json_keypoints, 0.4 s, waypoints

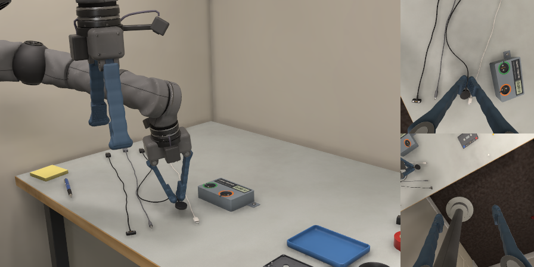R 419 -257 311, 0 0 -100, -8 -100 0, 124. L 649 19 41, 16 14 -98, 97 -18 14, 2. Camera 172 -1068 557, 43 85 -30, 89 -46 -4
{"right": {"points": [418.9, -257.1, 430.9, 424.2, -185.2, 310.9, 413.4, -328.8, 310.8]}, "left": {"points": [629.5, 2.3, 158.1, 659.9, 17.2, 42.5, 638.6, 21.1, 39.4]}}

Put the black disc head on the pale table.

{"right": {"points": [418.8, -257.1, 430.9, 424.1, -185.2, 311.0, 413.3, -328.8, 310.8]}, "left": {"points": [622.3, -6.2, 135.4, 650.3, 10.8, 19.5, 631.4, 16.9, 17.6]}}
